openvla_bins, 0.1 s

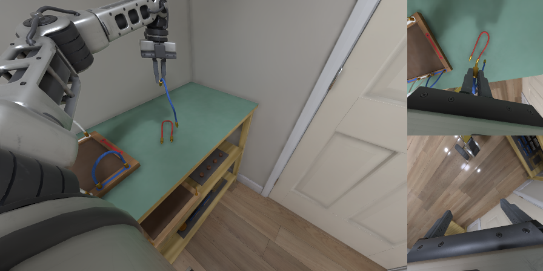R 388 210 131, 0 75 66, -34 -62 71, 110. L -158 -205 556, -9 82 56, 93 -14 35, 11. Base. Head 35 41. Camera 1298, 0 -75 -66

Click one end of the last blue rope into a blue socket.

128 128 128 128 128 128 255 136 132 123 122 140 134 0 128 128 128 128 128
